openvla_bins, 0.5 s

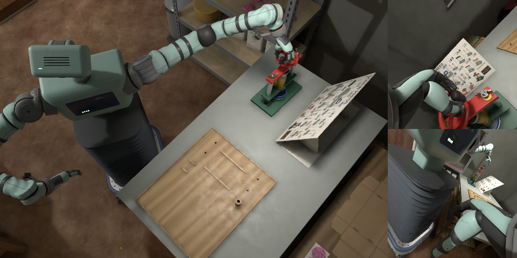R -531 208 1387, -2 20 98, 85 -51 12, 81, tips 13 -10 103, 18 89 104, 3 90 105. L 368 -295 1374, 6 44 90, -75 -57 33, 30, tips 12 -18 105, 18 -60 106, 3 -61 105. Base. Camera 1447, -6 -45 -89

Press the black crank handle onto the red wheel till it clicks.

128 128 128 128 128 128 255 128 128 128 128 128 128 128 128 128 128 128 128 128 128 128 47 128 121 128 128 135 128 128 134 128 128 128 128
